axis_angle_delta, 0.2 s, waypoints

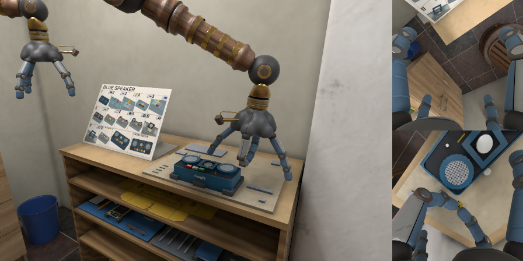R 604 -467 71, 3 9 -100, 97 -22 1, 5, tips 0 -12 163, 125 0 172, 0 13 163, -125 0 172. L 609 296 262, 0 0 -100, 0 -100 0, 195, tips 0 110 179, 110 0 179, 0 -110 179, -110 0 179. Camera -52 -509 373, 91 29 -29, 30 -95 1

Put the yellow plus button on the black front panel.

right position: -2.3 4.5 1.1; rotation: 0.77 0.07 -0.63 0.6; gripper: 0.0; thumb: 0.0 0.3 -0.2; index: -0.3 0.0 0.1; middle: 0.0 -0.4 -0.3; ring: 0.3 0.0 0.1
left position: 0.0 -0.1 0.0; rotation: 0.16 -0.98 -0.14 0.1
